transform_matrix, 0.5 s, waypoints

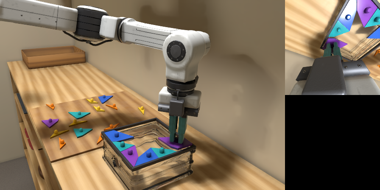R 791 -337 112, 0 0 -100, -64 76 0, 11. Base. Camera 422 -757 440, 49 79 -37, 85 -52 2
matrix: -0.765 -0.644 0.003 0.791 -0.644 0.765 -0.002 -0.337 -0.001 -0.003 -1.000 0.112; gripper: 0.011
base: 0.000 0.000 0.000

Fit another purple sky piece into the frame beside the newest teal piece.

matrix: -0.765 -0.644 0.003 0.793 -0.644 0.765 -0.002 -0.338 -0.001 -0.003 -1.000 0.104; gripper: 0.000
